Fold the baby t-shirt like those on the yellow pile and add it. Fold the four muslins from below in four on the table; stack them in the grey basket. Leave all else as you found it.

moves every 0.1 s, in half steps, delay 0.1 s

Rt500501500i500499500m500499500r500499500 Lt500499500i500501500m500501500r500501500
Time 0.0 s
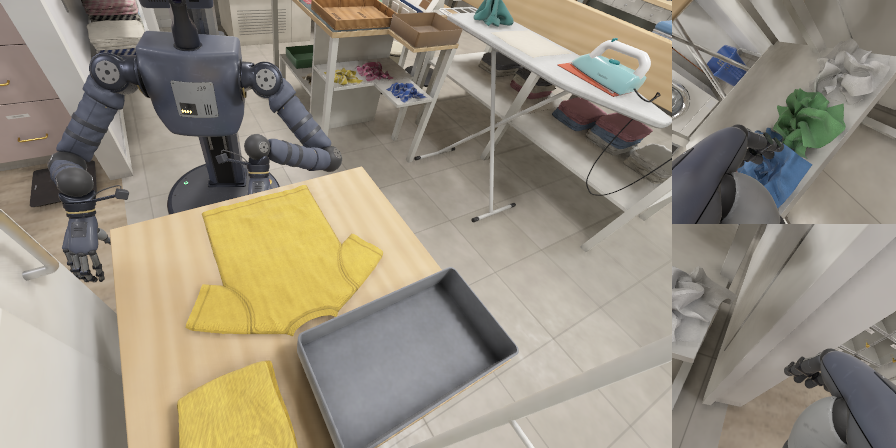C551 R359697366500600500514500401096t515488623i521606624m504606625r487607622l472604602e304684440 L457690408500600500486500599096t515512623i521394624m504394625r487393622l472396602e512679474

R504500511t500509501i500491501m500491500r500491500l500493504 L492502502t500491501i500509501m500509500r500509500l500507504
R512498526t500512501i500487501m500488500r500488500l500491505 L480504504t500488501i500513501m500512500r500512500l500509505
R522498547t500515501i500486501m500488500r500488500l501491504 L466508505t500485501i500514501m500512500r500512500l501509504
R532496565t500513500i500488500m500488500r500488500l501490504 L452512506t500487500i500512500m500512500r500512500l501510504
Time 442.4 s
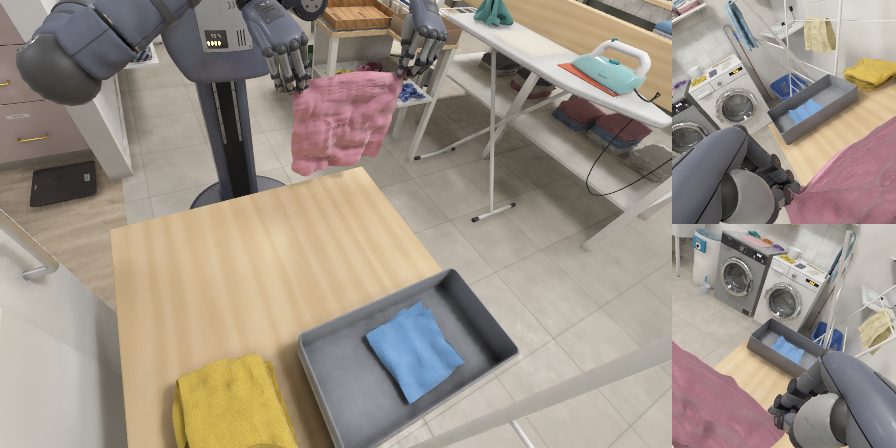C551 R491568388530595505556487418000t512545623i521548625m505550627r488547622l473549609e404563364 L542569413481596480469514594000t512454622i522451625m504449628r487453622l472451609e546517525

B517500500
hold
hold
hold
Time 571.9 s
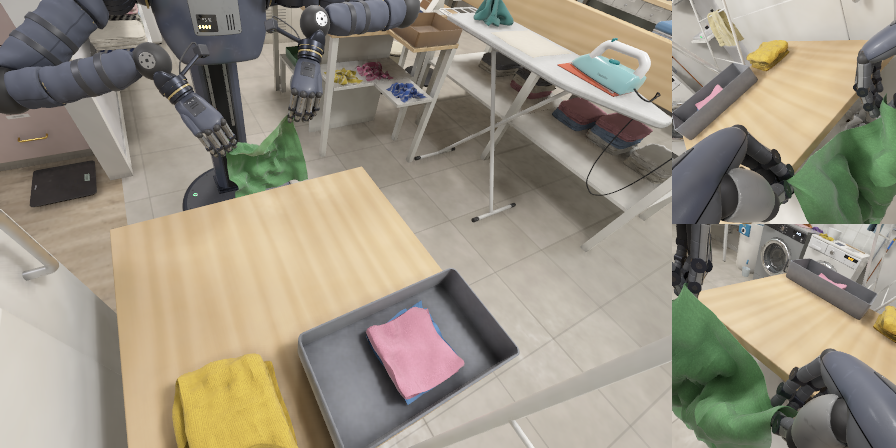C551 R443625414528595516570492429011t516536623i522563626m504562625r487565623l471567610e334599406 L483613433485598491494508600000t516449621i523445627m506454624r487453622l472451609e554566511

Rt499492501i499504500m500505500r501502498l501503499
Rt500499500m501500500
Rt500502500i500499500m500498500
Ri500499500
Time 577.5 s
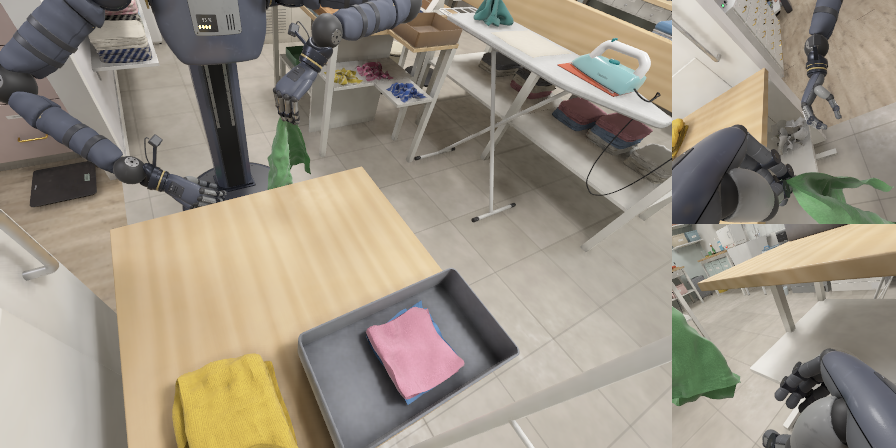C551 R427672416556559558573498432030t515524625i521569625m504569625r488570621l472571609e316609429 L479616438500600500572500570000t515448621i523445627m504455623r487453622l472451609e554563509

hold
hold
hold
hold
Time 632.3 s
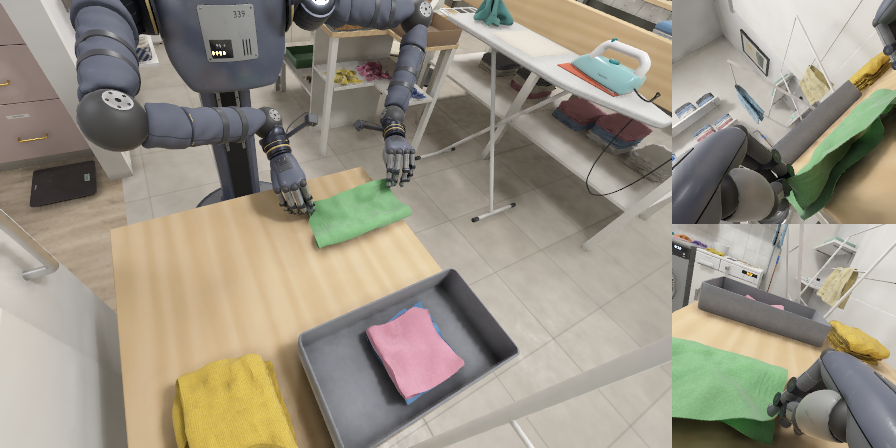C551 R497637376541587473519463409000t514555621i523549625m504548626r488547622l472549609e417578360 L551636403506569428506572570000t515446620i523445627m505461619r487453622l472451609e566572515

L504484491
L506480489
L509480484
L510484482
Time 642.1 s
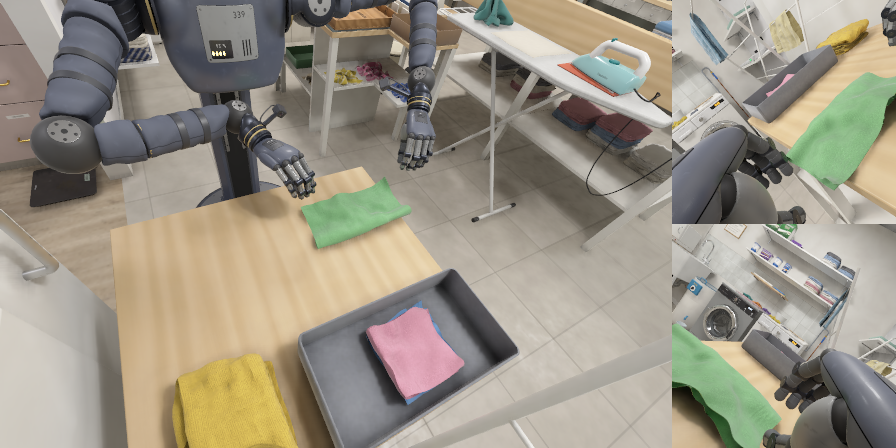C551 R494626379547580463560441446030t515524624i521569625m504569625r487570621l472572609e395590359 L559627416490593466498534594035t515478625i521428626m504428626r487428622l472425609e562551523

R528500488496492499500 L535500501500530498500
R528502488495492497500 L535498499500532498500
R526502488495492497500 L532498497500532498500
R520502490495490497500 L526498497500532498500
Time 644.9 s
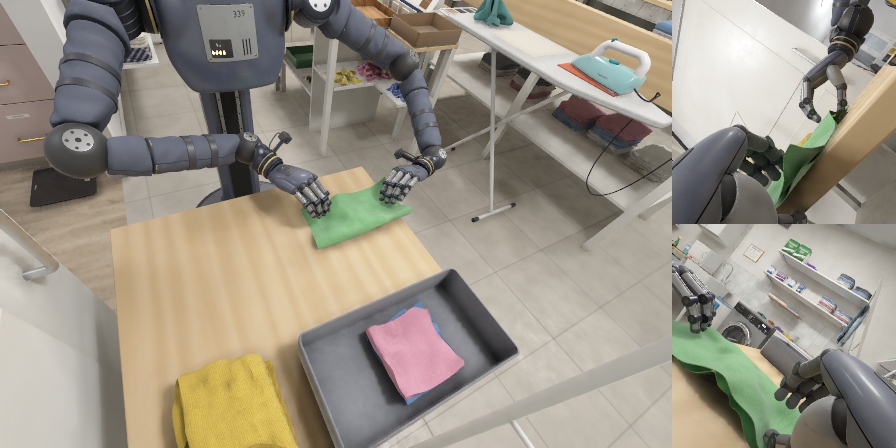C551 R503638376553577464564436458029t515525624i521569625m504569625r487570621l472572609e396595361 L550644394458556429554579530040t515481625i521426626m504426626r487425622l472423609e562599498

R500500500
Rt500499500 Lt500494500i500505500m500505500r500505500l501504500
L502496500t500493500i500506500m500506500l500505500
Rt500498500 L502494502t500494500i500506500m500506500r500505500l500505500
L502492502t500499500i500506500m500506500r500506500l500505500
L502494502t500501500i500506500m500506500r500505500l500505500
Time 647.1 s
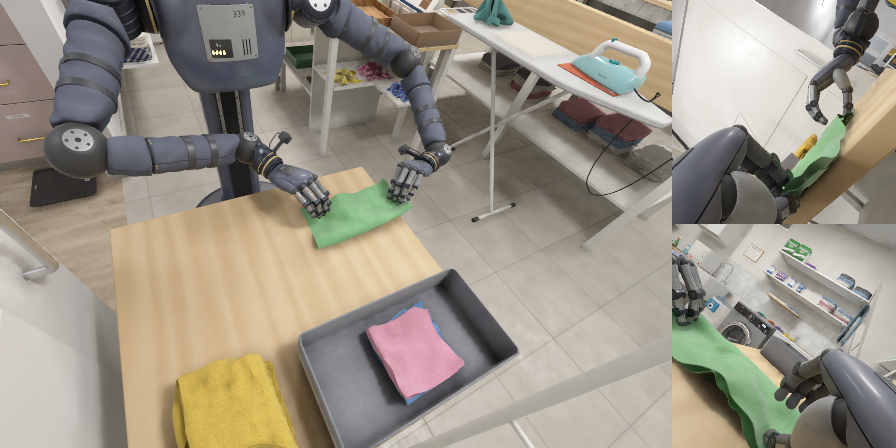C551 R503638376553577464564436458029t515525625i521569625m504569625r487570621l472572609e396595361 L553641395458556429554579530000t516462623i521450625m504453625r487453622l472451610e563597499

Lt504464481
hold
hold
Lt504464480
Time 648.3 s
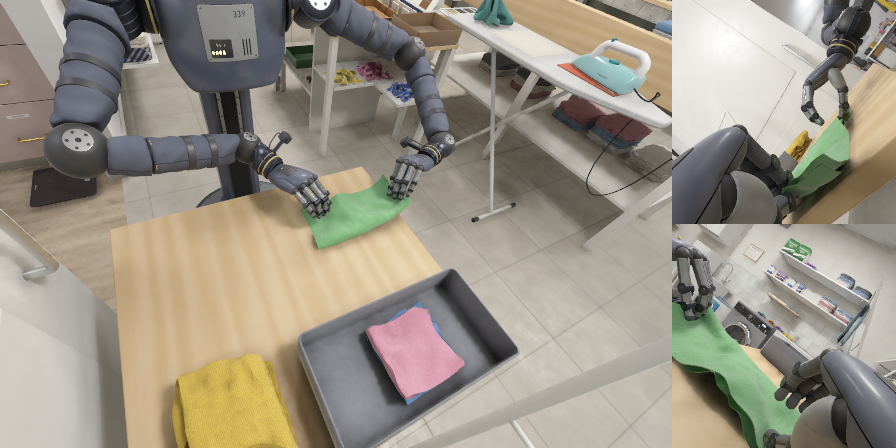C551 R503638376553577465564436458029t515524624i521569625m504569625r487570621l472572609e396595361 L551636395463565433562570534000t516462623i521451625m503454625r487453622l472451610e565591501

L477460488513500475500
L473460487513500475500
L472462485514500477500
Rt499497501 L472466485514500477500
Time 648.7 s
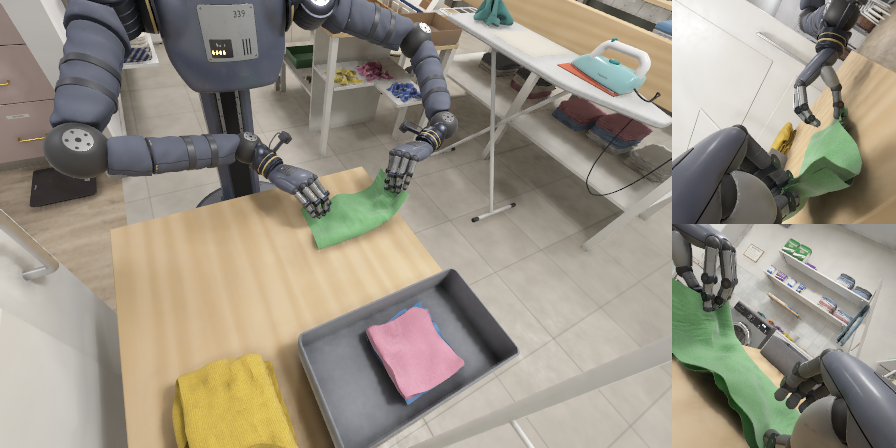C551 R503638376553577464564436458029t515524624i521569625m504569625r487570621l472572609e396595361 L548629393474575440573556539000t516462623i521451625m503454625r487453622l472451610e567582503

L471470486512500477500
L471474486512500477500
L471478486514500477500
L470480484514500477500
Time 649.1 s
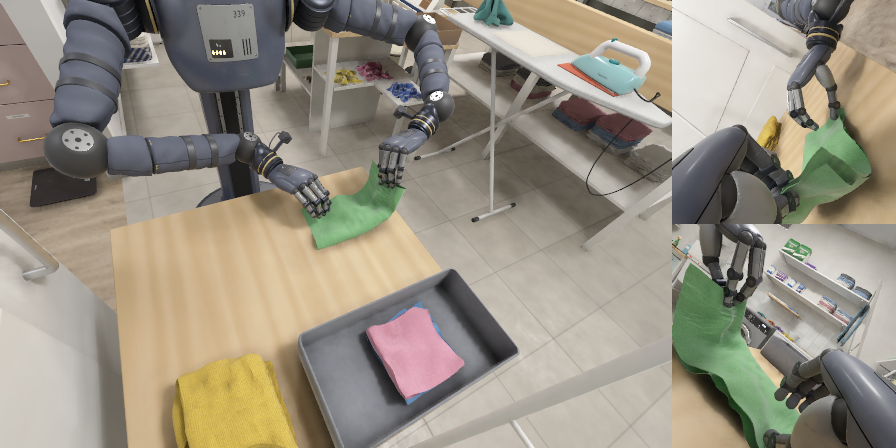C551 R503637376553577465564436458029t515525625i521569625m504569625r487570621l472572609e396595361 L541622389490585448582537544000t516461623i521451625m503454625r487453622l472451610e569577500

Rt500496500 L468484482514500477500
L465490481513500475500
L461494479512500477500
L461498479510500480500
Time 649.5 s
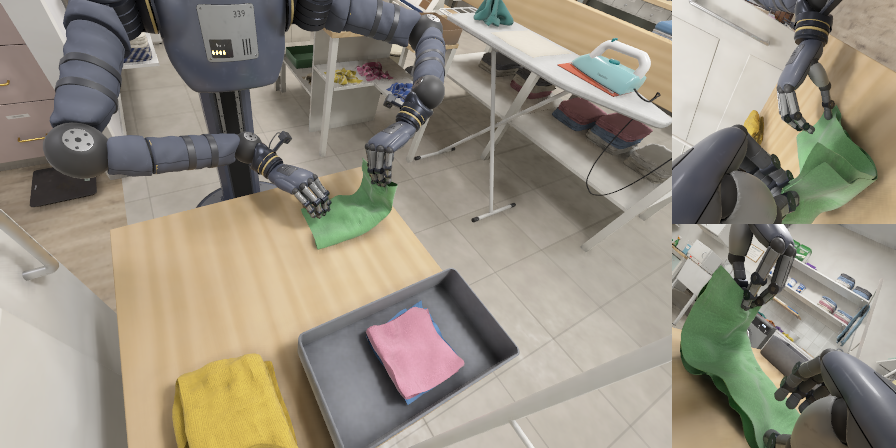C551 R503637376553577464564436458030t515524624i521569625m504569625r487570621l472572609e396595361 L535619386506590457587517547000t516461622i521451625m503454625r487453622l472451610e570575493

L466500483509500482500
R498500500 L475500487507500486500
R491492504e497492496 L477502488506500489500
R481484508e489488494 L475504487506500489500
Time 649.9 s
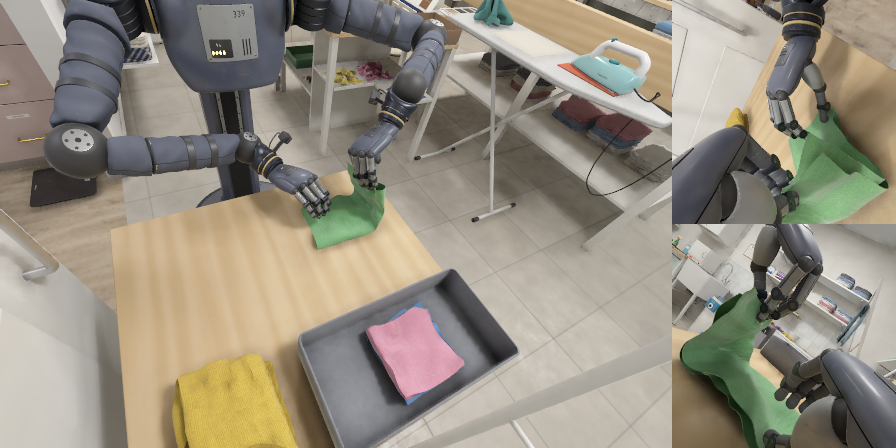C551 R503637376553577465564436458030t515524624i521569625m504569625r487570621l472572609e396595361 L528619382517591463588502547000t516461622i521451625m503454625r487453622l472451610e571575483

R470476512t500499500e476486491 L468508484509500484500
R458474513500498500500t500502500e466486493 L461514481510500482500
R449478512500496502500t500503500e458482492 L461516481509500482500
R445482511503496504500e452482494 L466520483509500484500
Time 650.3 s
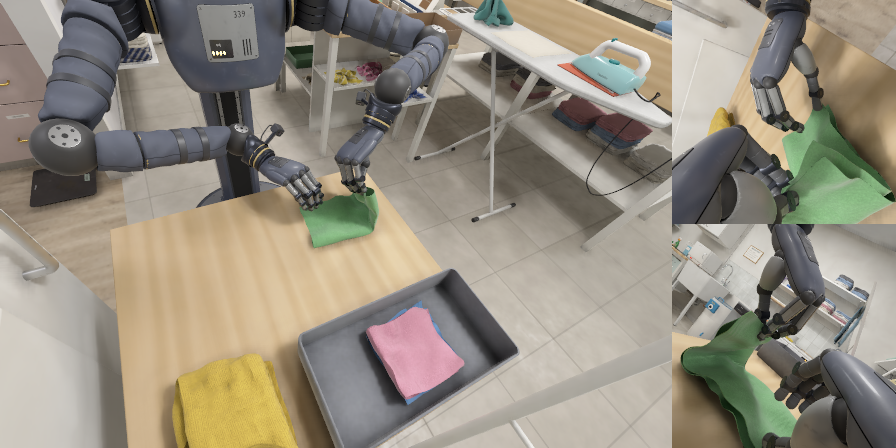C551 R497633378553577465564436458032t515522625i521569625m504569625r487570621l472572609e391592359 L522621379527591469588490547000t516461622i521451625m503454625r487453622l472451610e569575472

R445484509503496504500e448480494 L468522484509500484500e484498442
R444486505503496504500e444478497 L466524483509500484500
R443486501503494505500e436472499 L463526481509500484500
R442488496504494507500e435466501 L461528481509500484500
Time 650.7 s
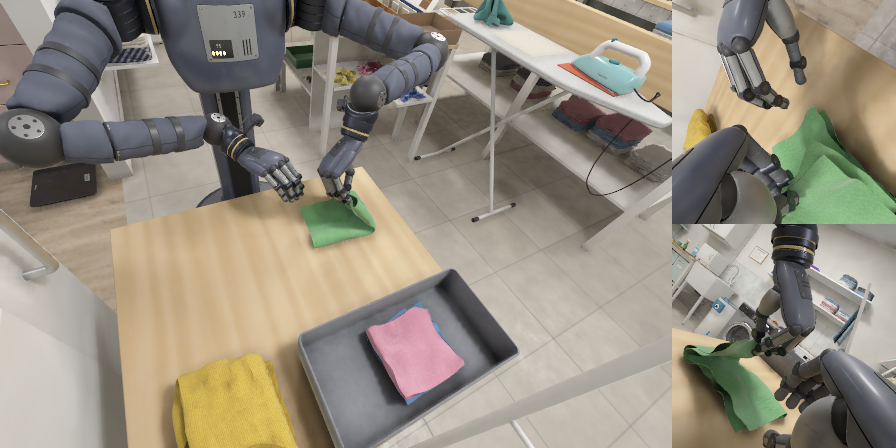C551 R485630380552579468567438459030t515524625i521569625m504569625r487570621l472572609e380588358 L516625376538589475585476546000t516461622i521450625m503454625r487453622l472451610e566576460

R445488489504496507500e433464504 L463528481507500484500
R446488487506496507500e433464510 L464530483507500486500
R447488482e429466515 L466530485506500489500
R449488480 L469528486504500491500
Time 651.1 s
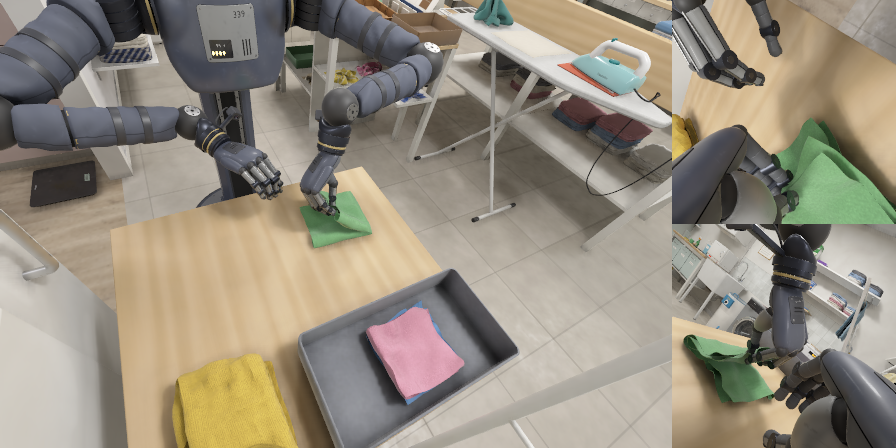C551 R473627378549582472572443459030t515524625i521569625m504569625r487570621l472572609e365581359 L508631372548585480582464544000t516461622i521450625m503454625r487453622l472451610e560577447

R459490482 L475522489
R473494487 L484516493500500498500
R489498494 L493508495500500498500
R498498498
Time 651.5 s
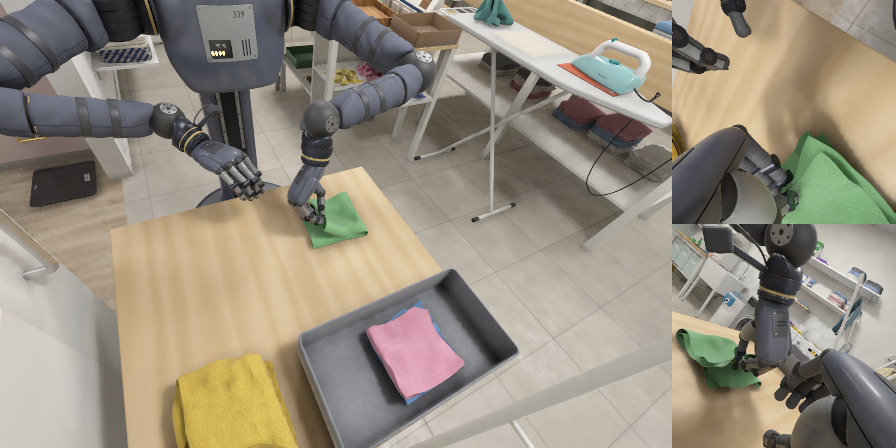C551 R464625374549583473572444459030t515524625i521569625m504569625r487570621l472572609e353576363 L503636369552584482580460544000t516460622i521450625m503454625r487453622l472451610e556580440

L500500500
R500500500
L500500500
L499500496
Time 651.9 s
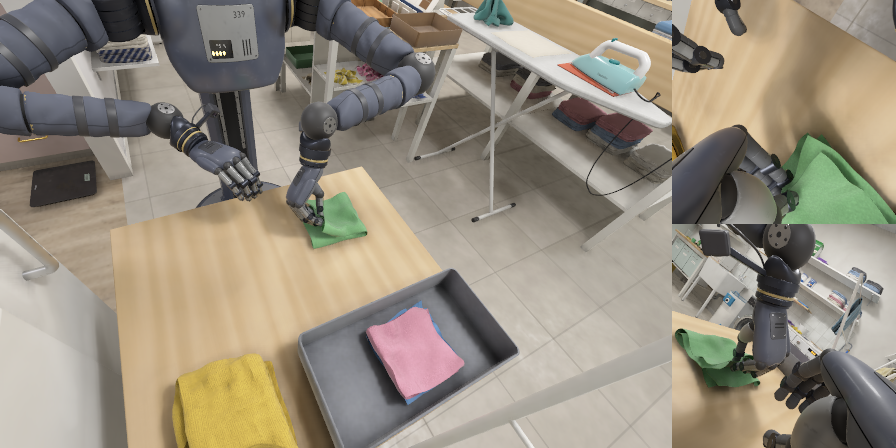C551 R463625374549583473572444459030t515524625i521569625m504569625r487570621l472572609e352576363 L502637369552583482580459544000t516460622i521450625m503454625r487453622l472451610e555580440

L497502495
L494502493
L494502493
hold
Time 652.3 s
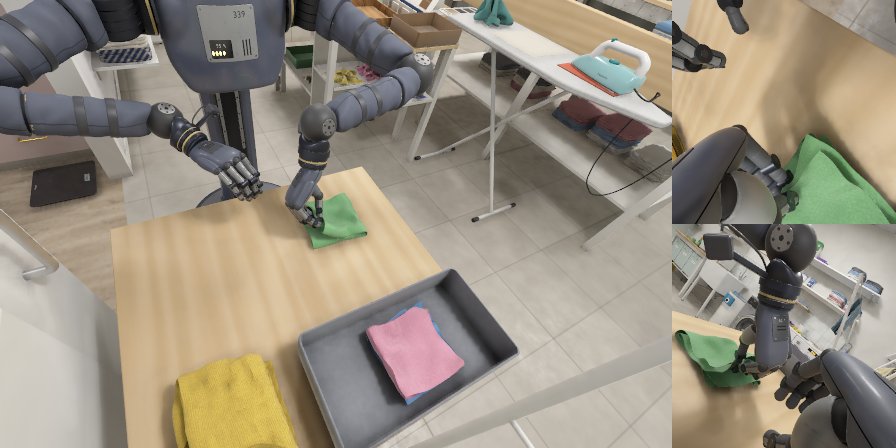C551 R463625374549583473572444459030t515524625i521569625m504569625r487570621l472572609e352576363 L502637368552583482580459544000t516460622i521450625m503454625r487453622l472451610e554580439

L498500498
hold
hold
R498500498 L498500498498500502500t504467483i497524487
R495498497 L495498497497500505500t502477490i498514493m501502497r499494500l499494501
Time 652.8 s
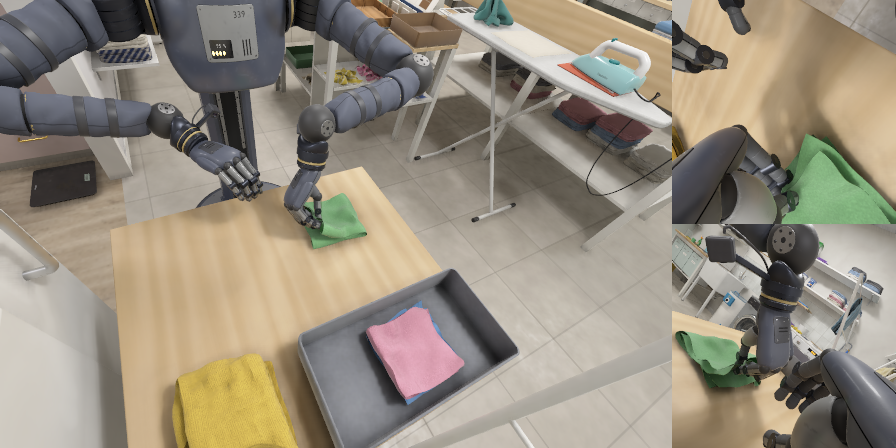C551 R463625374549583473572444459030t515524625i521569625m504569625r487570621l472572609e352576363 L501637367552583482580459544000t516460622i521450625m503454625r487453622l472451610e554580438

R493498495 L493498497497500507500t500500499i500495499m500489500r499484501l498484501
R495498495 L493498497497500507500t498516502i499482500m499474502r499478500l499477500
R495498495 L493500497497500505500t498521503i496480500m501479501r500482500l501483499
R495498495 L493498497497500505500i498483500m501486500r501491499
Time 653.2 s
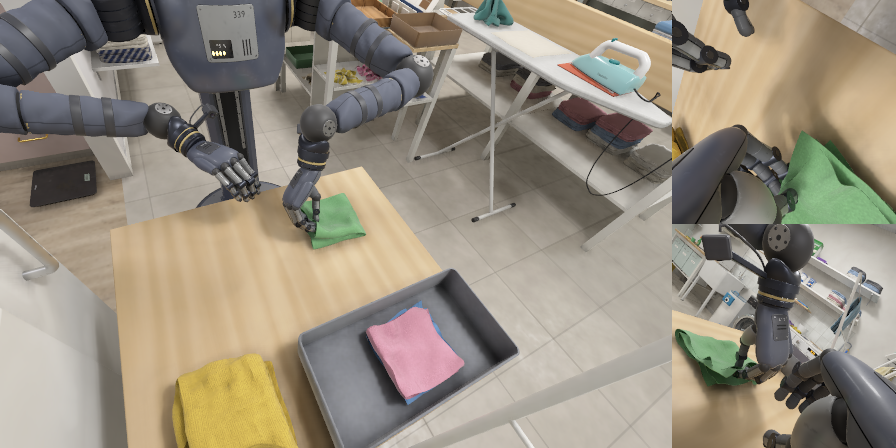C551 R462625373549583473572444459030t515524625i521569625m504569625r487570621l472572609e350576364 L500637366549585480582464545005t516462622i523444625m503441625r486438623l471436611e554581439

R495498497 L493498497497500507500t500507501i499493500m501497499r501496499l501497499
R495498497 L493498497497500507500i500499500
R495498495 L493498497497500507500t500499500
R495498495 L493498497497500505500
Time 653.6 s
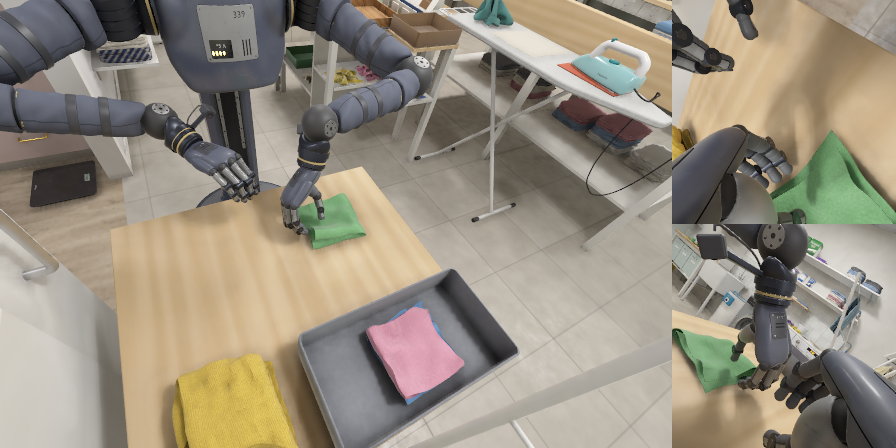C551 R461625373549583473572444459030t515524625i521569625m504569625r487570621l472572609e349575364 L499637366545586479583467545036t515479625i521428625m504428625r487429621l472427609e555582440

R495498495 L493500497497500505500
R495498497 L493500497495500507500
R495498497 L493498497495500507500
R495498497 L493496497497500507500
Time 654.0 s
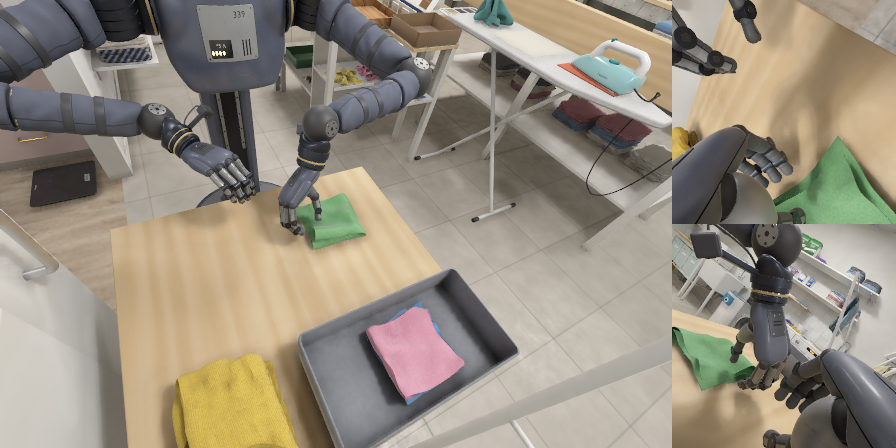C551 R460624371549583473572444459030t515524625i521569625m504569625r487570621l472572609e347574365 L497637365541588476585473546034t515478625i521429626m504428625r487428621l472427609e555583441

R495498497 L491486496500500508500
L493472495502498512500
L502458498504498518500e512480510
L517452505504500522500
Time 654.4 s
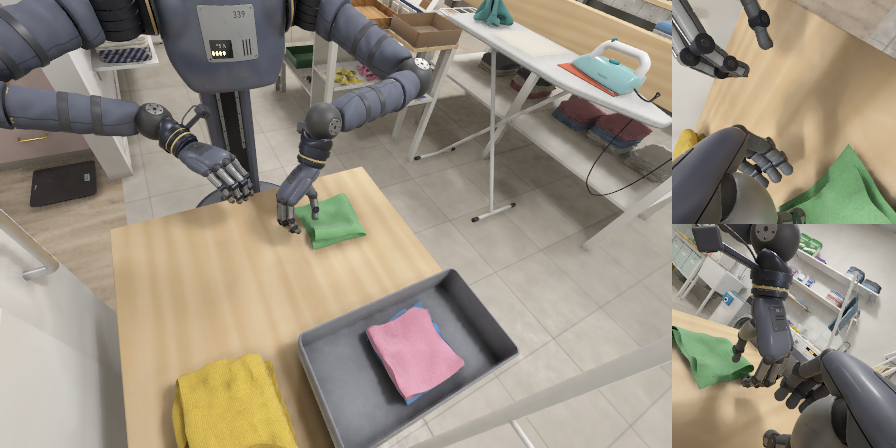C551 R459624371549583473572444459030t515524625i521569625m504569625r487570621l472572609e346574366 L495634364535590476586479547034t515478625i521429626m504428625r487428621l472427609e555583441

L538454515504500522500
L552462524502500520500
L557474529502502518500
L557484529501502514500
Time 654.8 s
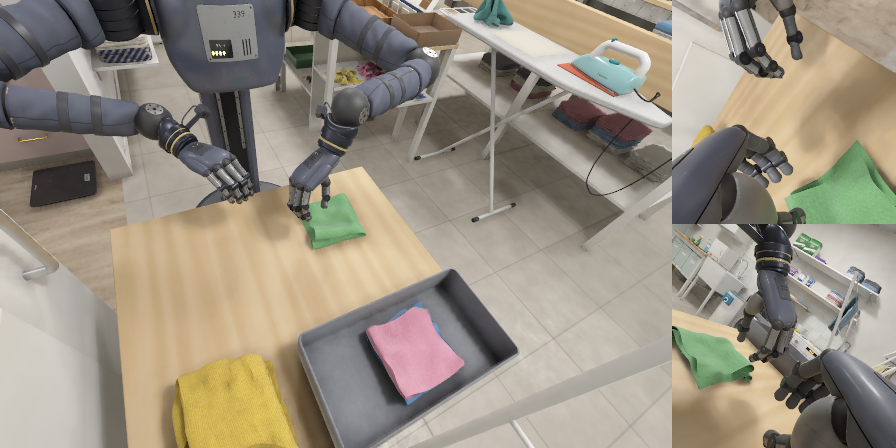C551 R459624371549583473572444459030t515524625i521569625m504569625r487570621l472572609e346574366 L501624367521595478588491546034t515478625i521429626m504428625r487428621l472427609e561580449

L557492527500500512500
R500500500 L559494527500500512500
L561496528500502512500
L561496528500502512500
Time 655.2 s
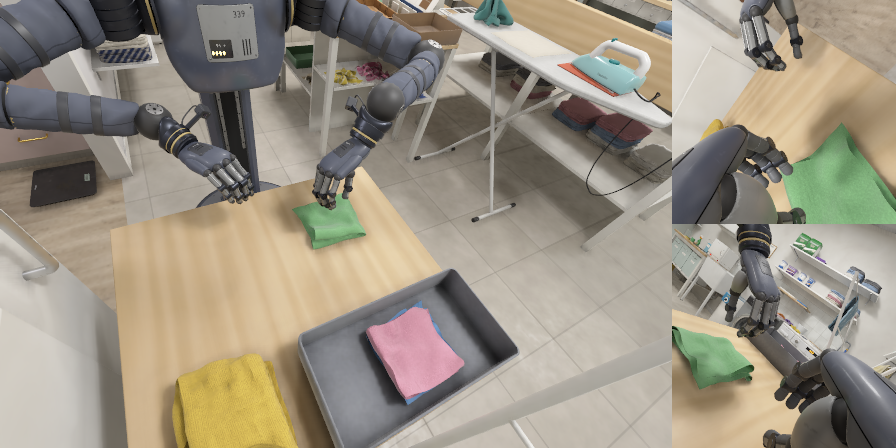C551 R459624371549583473572444459030t515524625i521569625m504569625r487570621l472572609e346574366 L513622373511597478589500546034t515478625i521429626m504428625r487428621l472427609e566580462

L550498524502502510500
L536500517501500506500
L518500507501500504500
hold
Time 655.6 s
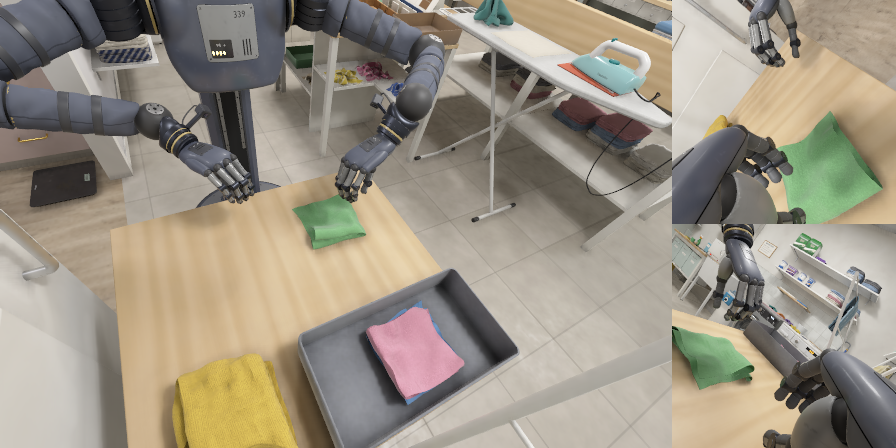C551 R459624371549583473572444459030t515524625i521569625m504569625r487570621l472572609e346574366 L524621378504597478589507544034t515478625i521429626m504428625r487428621l472427609e568580472

hold
hold
Rt501500500i500501500
Rt515507500i500511501m500505502r500501501
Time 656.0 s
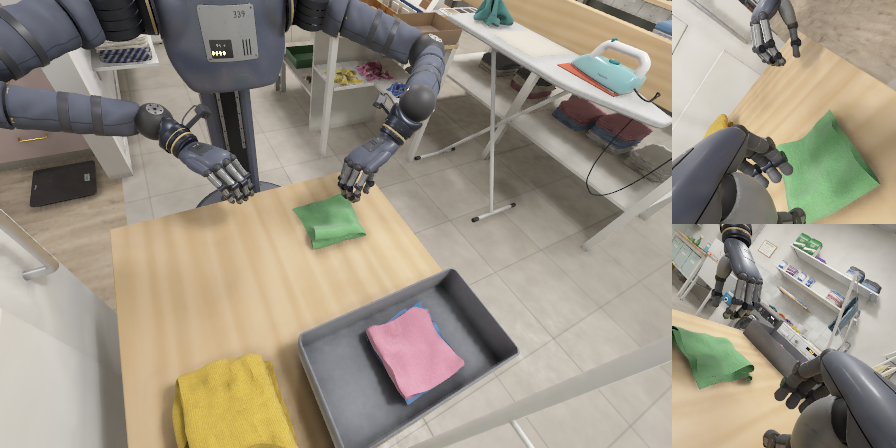C551 R459624371549583473572444459030t515524625i521569625m504569625r487570621l472572609e346574366 L524621378503598478589507544034t515478625i521429626m504428625r487428621l472427609e568580472

Rt540525492i502536497m500524504r499514503l499504500
Rt549544477i504554486m500557496r497539499l495518497
Rt534557461i505557473m501570480r496554489l491535489
Rt501558456i503534480r496557474l490541480
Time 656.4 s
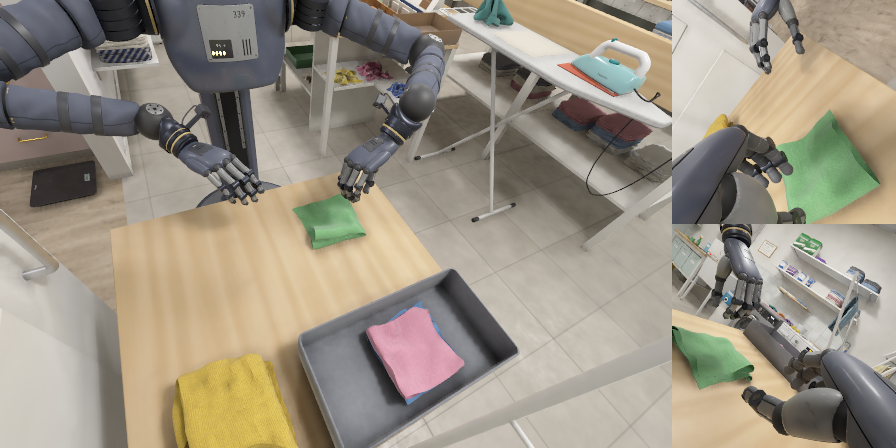C551 R459624371549583473572444459042t563556611i524615618m504612628r485598623l469584608e346574366 L524621378503598478589507544034t515478625i521429626m504428625r487428621l472427609e568580472

Rl494530480
Rt487516489i501506493m500510490l497515487
Rt493504499i500503496m500507493r500504495l499506494
R502500502i500504495 L500500502t500503500i500497500m500497500r500497500l500496500
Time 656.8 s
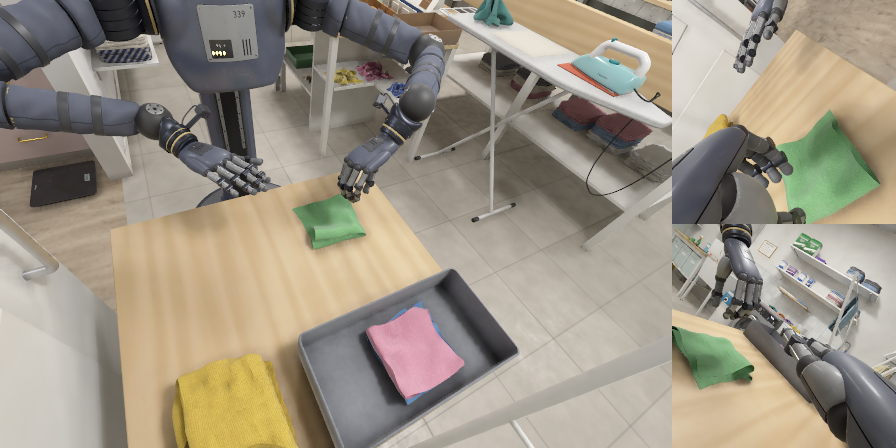C551 R459624371549583473572444459027t558603574i526641600m504650605r482644599l460621587e346574366 L524621378503598478589507544034t515478625i521429626m504428625r487428621l472427609e568580472

R514502507500502502500i500502498e525500485 L505500503498500500500t500504500i500496500m500496500r500496500
R527506513500504502500t501499500e550508475 L509500506495500503500
R545510519500508502500t501499500e573522467 L517500511493500506500
R558514525500510502500t499500500e595534466 L522500516491498508500
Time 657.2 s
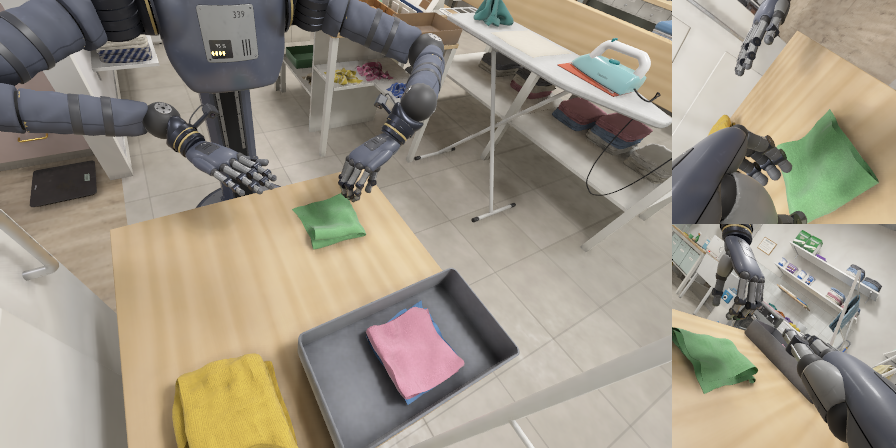C551 R462624372548583472572444458030t556604574i526644597m504653602r482645597l460623585e351574363 L525621379502597477589509544041t515481625i521425626m504425625r487425621l472423609e569580474

R563516526500510502500e602536471 L528502517489498508500
R560516524502510502500t499501500e600532479 L530502518489500508500
R558518523503508504500 L532502518489500506500
R557520519501508504500 L533502520491498506500
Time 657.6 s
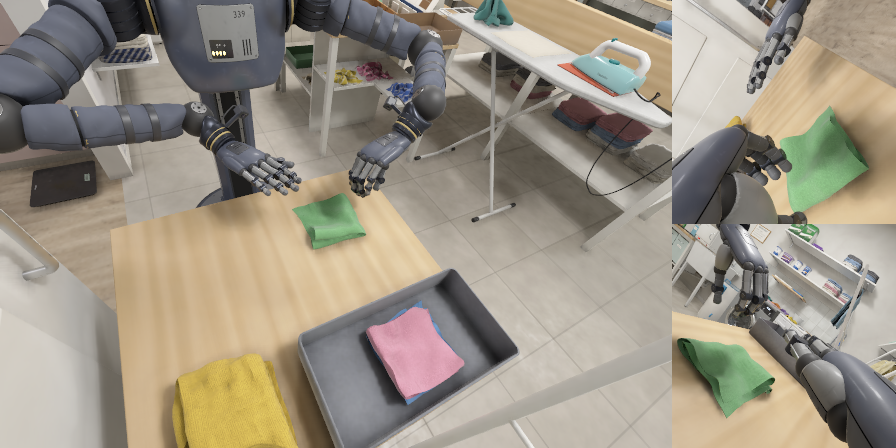C551 R476628378544584470569446452029t556604574i526644597m504653602r482645597l460623585e372582357 L531621383496595469588518544042t515481625i521425626m504425625r487424621l472423609e569581482

R557520517500510502500 L537502521491498508500
R554520515500510502500t501500500e579530506 L539502521489498508500
R555520511500510502500e577522509 L539502523488498511500
R556522505501512504500t499500500 L542504524484498513500
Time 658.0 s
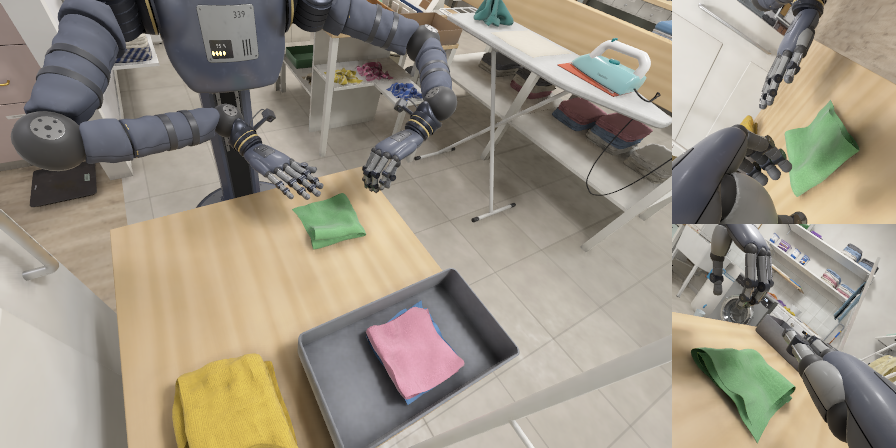C551 R488633381540586467567448447030t557604574i526644597m504653602r482645597l460623585e390589358 L539622387491592461586526543042t515481625i521425626m504425625r487424621l472423609e570581490

R560522496503512505500t497501500 L550508526481496516500
R565524487503512505500 L555512528479496519500
R565526480501514506500t499500500e565512519 L557514529479496519500
R559530480501514506500e559510520 L557518531479496519500
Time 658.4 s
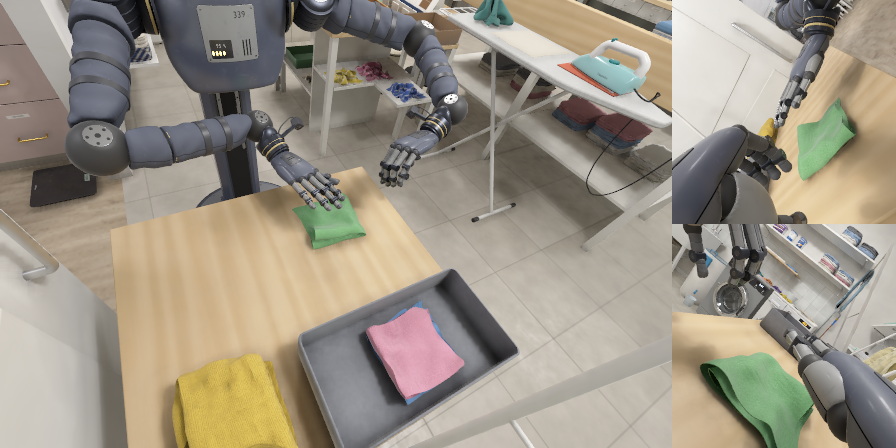C551 R501638380534588466564452439029t554605574i526644597m504653602r482645597l460623585e405593361 L549623392481584449581543541042t515481625i521425626m504425625r487424621l472423609e568581500

R544532487501510504500 L557520531479494519500
R529538494501508504500t501500500 L555522528478494521500
R518546496 L553528528480492521500
R512554498e511524516 L550536526479492519500
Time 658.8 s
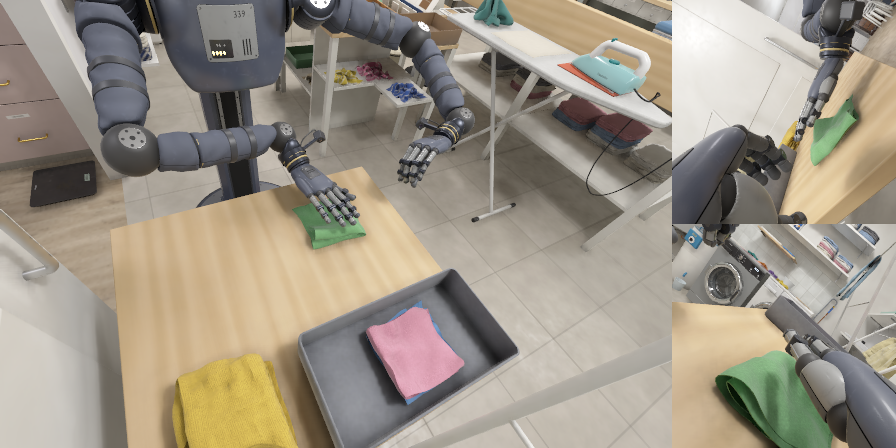C551 R510646377528589464560455434029t556604574i526644597m504653602r482645597l460623585e415597366 L561627398472571435571560536042t515481625i521425626m504425625r487424621l472423609e567583505

R506554499e507522515 L543542522481494518500
R504546501e505522513 L534548517484494520500
R500534500e502516510 L521544512489496515500
R498522500 L509534506492498510500
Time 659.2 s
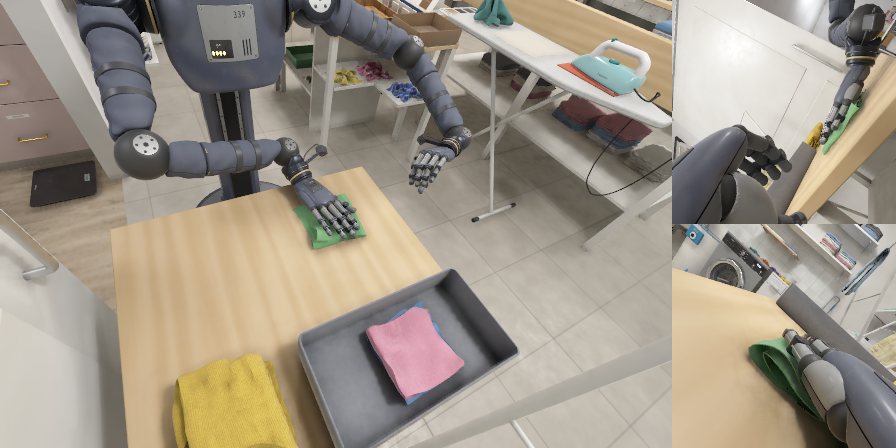C551 R511657377528589464560455434029t556604574i526644597m504653602r482645597l460623585e417602369 L570636403467557425560574530042t515481625i521425626m504425625r487424621l472423609e564592503

R498510500 L504516501
L500506500500500502500
Ri501499501
hold
R500504500i501498501
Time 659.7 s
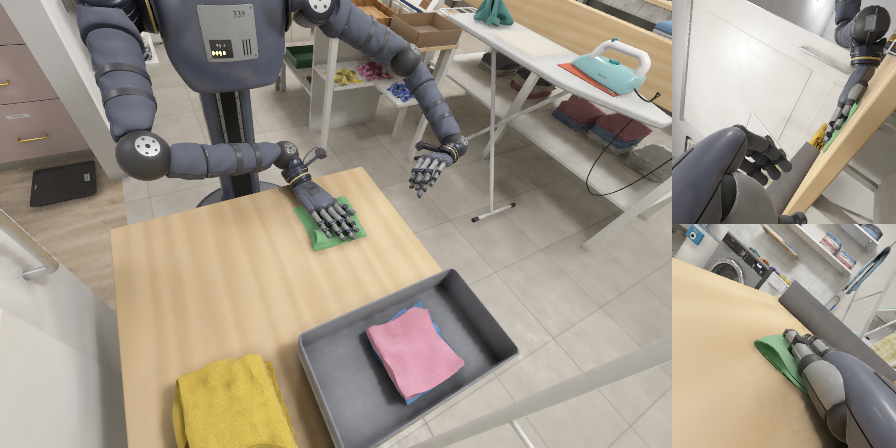C551 R511658377528589464560454434029t555604574i526644596m504653602r482645597l460623585e417603370 L570639403465554423557577528042t515481625i521425626m504425625r487424621l472423609e563597501

R507504503t500499501i501498502
R514504507
R525504513
R534504517
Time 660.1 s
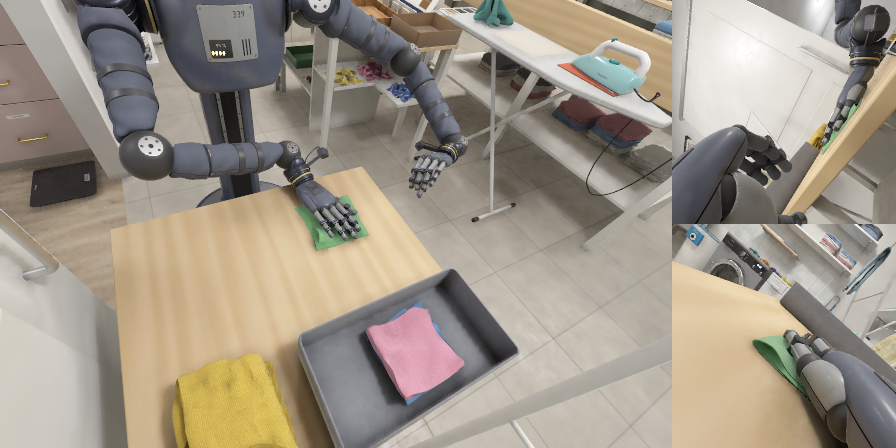C551 R513658378528589464560454434030t554604575i526644596m504653602r482645597l460623585e418603371 L570639403465554424558577529042t515481625i521425626m504425625r487424621l472423609e563597501

R537504519 L502500500
R537504519t502500500
R537504519i501498502
R537504519e527522531
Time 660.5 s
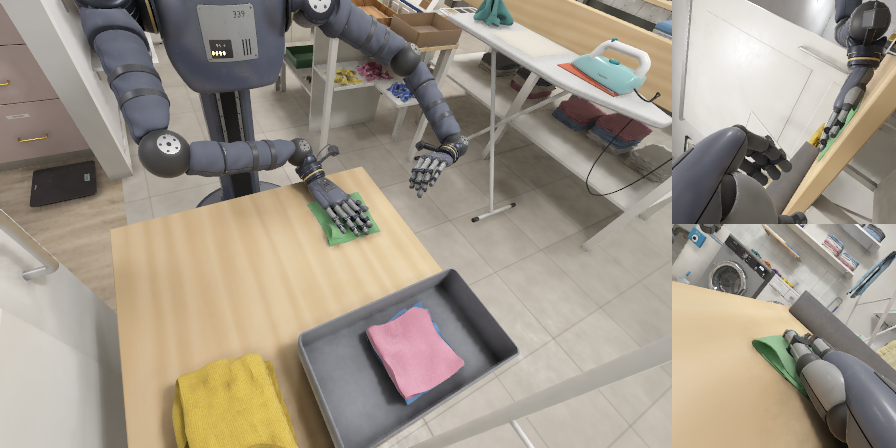C551 R521658382528589464560454434030t555604575i526644596m505653602r482645597l460623585e424605375 L571639403465555424558577529042t515481625i521425626m504425625r487424621l472423609e563597501

R537504519i502498502e520532537
R537504519e519532541
R539504519e521528541
R537504519e521526543
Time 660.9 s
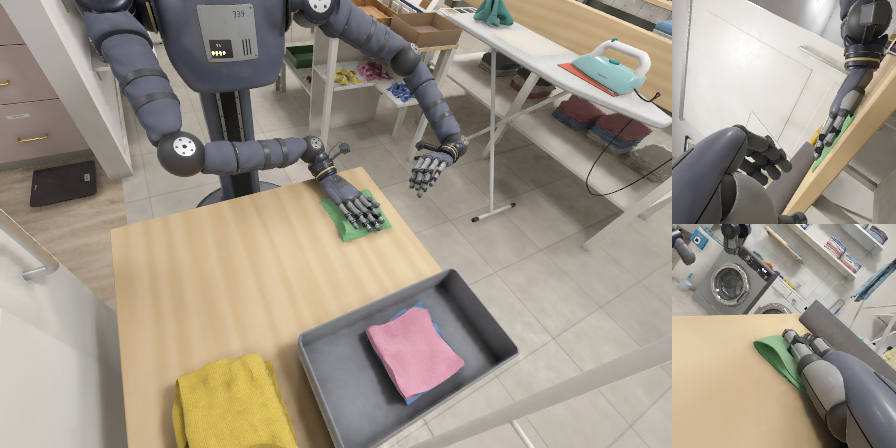C551 R529658386528589464560454434030t556604574i527643596m505653602r482645597l460623585e429610382 L571639403465554424558577529042t515481625i521425626m504425625r487424621l472423609e563597501

R537502519e521526543
R537502519i501498503e521522545
R537504519e523518544
R534504517i500498503e526508538
